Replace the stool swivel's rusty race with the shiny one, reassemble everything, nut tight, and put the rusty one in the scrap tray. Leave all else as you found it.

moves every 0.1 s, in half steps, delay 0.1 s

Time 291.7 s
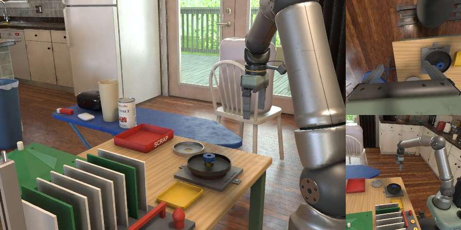C518 R562590527500600500445500417110e561500442

hold
B500495500
B500483500
B500468500
B500455500
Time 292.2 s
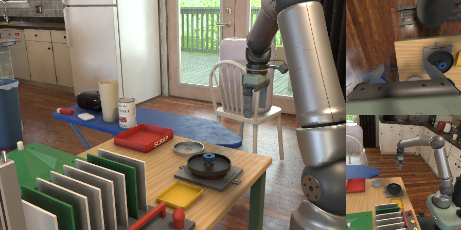C518 R565590530500600500445500417110e562499444

B500447500
B500446500
B500450499
B500459499
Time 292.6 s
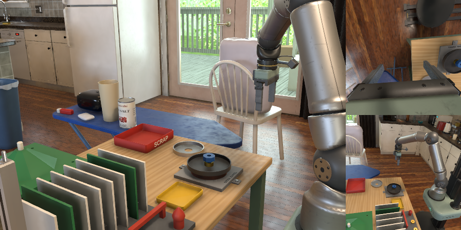C518 R579590552500600500444500417110e578500467

B500472500
B500488500
hold
hold
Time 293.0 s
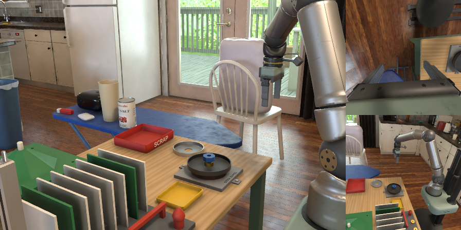C518 R584590558500600500444500417110e582500474

hold
hold
hold
R472500474500536500460
R444500446500572500460
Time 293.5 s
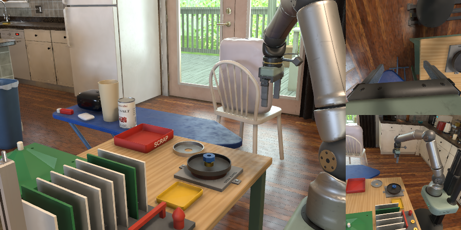C518 R583590557500600500441500419108e581499471

R429498433500586500460
R431500433500592500480
R429500431500592500500
R427500431500592500500
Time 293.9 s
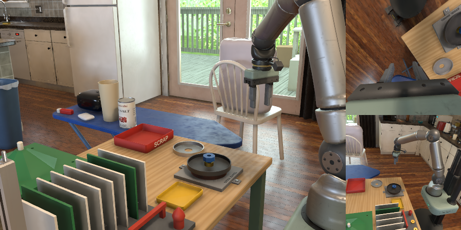C518 R570590545500600500406500465050e579496462

R429500431498594500500
R429500431498594502500
R427500431500594502500
R427500431500594500500
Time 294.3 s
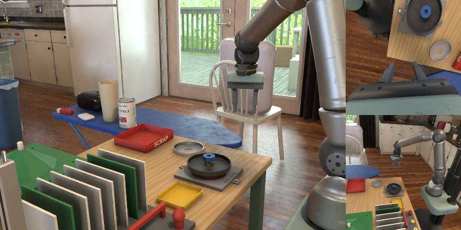C518 R554590529500600500406500534050e580493452

R429500431500594500500
R429502431498594502500
R431514433498594502500
R435532437500592500500
